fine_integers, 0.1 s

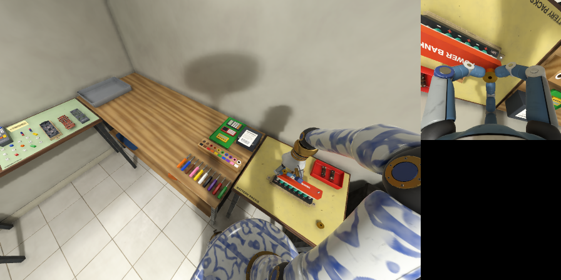R 451 98 893, 0 -1 -100, 8 100 -1, 20, tips 0 -19 132, 15 7 132, -16 9 132. Base. Camera 2 197 1505, 51 38 -77, 59 -81 0
45118,9767,89253,1274,31352,-82,2018,0,-1935,13171,1543,746,13206,-1554,865,13166,0,0,0

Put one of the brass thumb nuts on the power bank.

45057,9745,89227,9069,29984,-12,514,0,-1372,12879,729,206,12702,-779,442,12670,-11,-5,2
